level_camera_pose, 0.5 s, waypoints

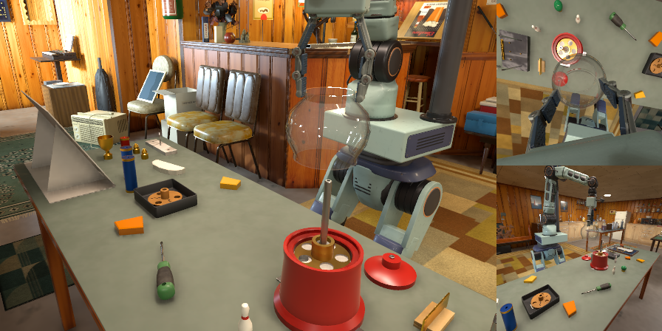R 143 108 653, 0 100 1, -91 -1 41, 91. Base. Camera 486, 0 36 93, 100 0 0
R536527413500600501409499541091 B500500500

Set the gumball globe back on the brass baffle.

R533523391499600500409500541081
